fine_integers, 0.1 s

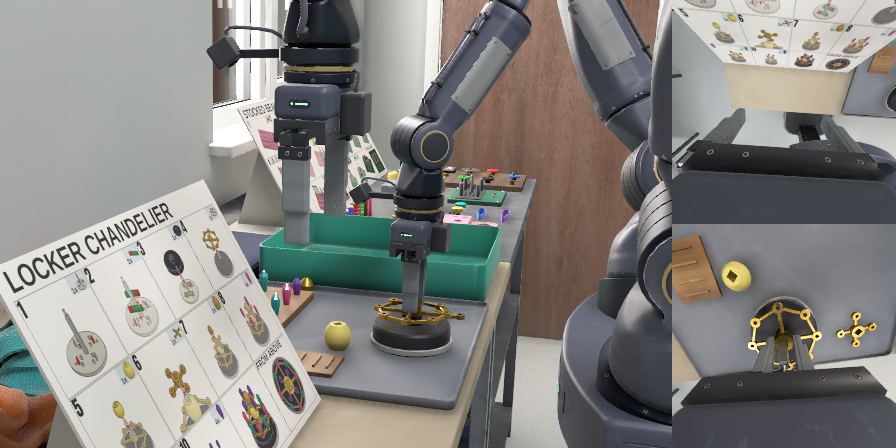R 388 -163 70, 1 0 -100, -7 -100 0, 25. L 400 280 281, 0 0 -100, 0 -100 0, 110. Base. Camera 167 1071 461, 26 -94 -22, -96 -27 2
38781,-16327,6960,-31390,1116,-185,2463,40004,28019,28063,31408,-1,-33,11000,0,0,0

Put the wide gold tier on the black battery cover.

38782,-16334,7002,-31384,1094,-186,3963,40021,28019,28068,31412,0,-31,11000,-9,-7,1
